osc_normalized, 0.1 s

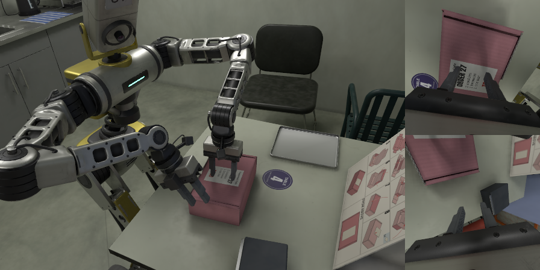R 430 -176 910, 49 11 -86, 85 17 50, 36. L 410 -1 849, 1 -7 -100, -98 -19 0, 56. Base. Camera 762 -648 1521, -44 69 -58, 86 51 -6

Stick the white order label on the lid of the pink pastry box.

[0.007, -0.017, -0.001, 0.000, 0.000, 0.000, 0.34, -0.004, -0.003, -0.026, 0.009, 0.004, 0.000, -0.01, 0.000, 0.000, 0.000]
